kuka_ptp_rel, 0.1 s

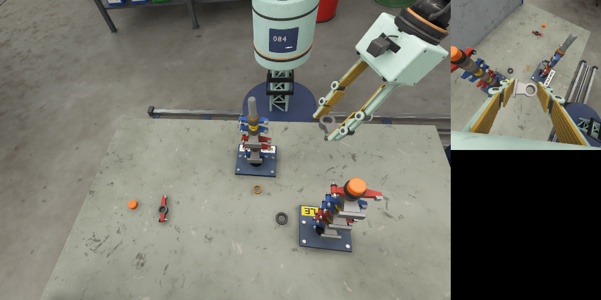R joints -23 35 113 -48 42 -52, 740 120 309, 21 -45 -87, -91 -41 -1, 64. Torso joints 162. Camera 1156 -19 837, -51 -19 -84, -14 98 -14

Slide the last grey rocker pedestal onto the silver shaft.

PTP_REL {A1 1.45, A2 -1.15, A3 -0.23, A4 1.44, A5 1.47, A6 -0.76}
GRIP(54.4)
